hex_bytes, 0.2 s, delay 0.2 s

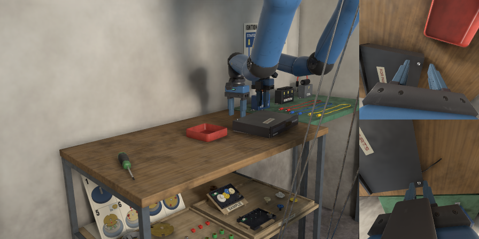R 383 344 1638, 0 100 0, -75 0 66, 22. L 234 345 1470, 0 100 0, -75 0 66, 48. Base. Camera 427, -1 24 97, 100 4 0

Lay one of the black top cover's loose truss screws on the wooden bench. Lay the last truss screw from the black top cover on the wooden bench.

7FE80185B800800800C497FE7FF85B800800800C36800800800
